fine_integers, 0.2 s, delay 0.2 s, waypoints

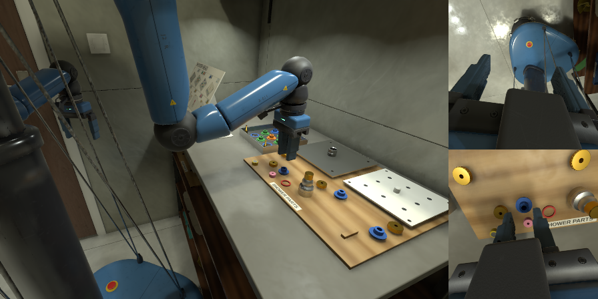R 300 -476 79, 3 -4 -100, -75 -67 0, 30. L 243 260 46, 0 0 -100, 25 -97 0, 94. Base. Camera -293 -485 377, 84 29 -46, 33 -94 1
30015,-47591,7890,28489,-12751,654,2952,24272,26021,4575,-31152,-3908,48,9400,0,0,0

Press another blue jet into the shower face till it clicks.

29941,-47553,6079,28492,-12755,637,2952,24238,26026,4482,-31149,-3791,-36,9400,25,8,5
